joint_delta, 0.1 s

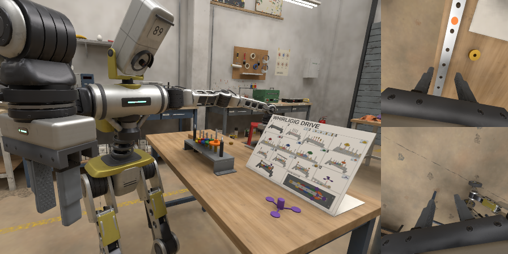R joints 110 51 -99 80 -79 99 -83, 499 -322 246, 0 0 -100, -93 -37 0, 43. L joints 97 82 -121 34 -69 78 -69, 275 744 69, 0 0 -100, -31 -95 0, 48. Torso joints 403. Base. Camera 779 -351 407, -71 67 -22, 68 73 2

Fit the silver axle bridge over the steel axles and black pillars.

L388464498445607455463500 B500500500
